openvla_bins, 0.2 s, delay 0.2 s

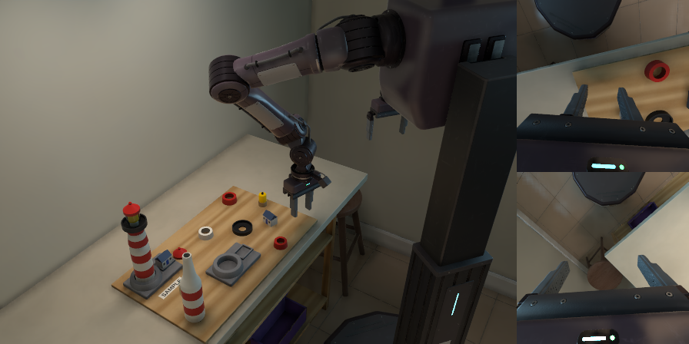R 418 -129 1613, 2 83 56, -95 18 -23, 110. L 132 114 1507, 2 83 56, -79 35 -50, 47. Base. Camera 1021, -2 -83 -56

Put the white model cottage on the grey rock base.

128 128 128 128 128 128 255 119 122 126 128 128 128 110 128 128 128
